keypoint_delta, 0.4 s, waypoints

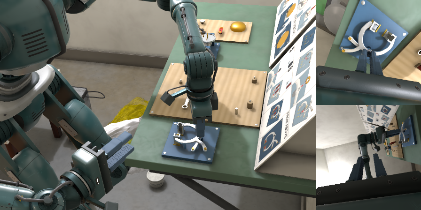R -116 646 662, 64 -1 77, 0 100 1, 25. L 51 813 868, -1 100 -1, -6 1 100, 9. Base. Camera 1641, -5 64 77, 100 8 0

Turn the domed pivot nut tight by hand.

R499501500 L500499500521500489481500513 B500500500
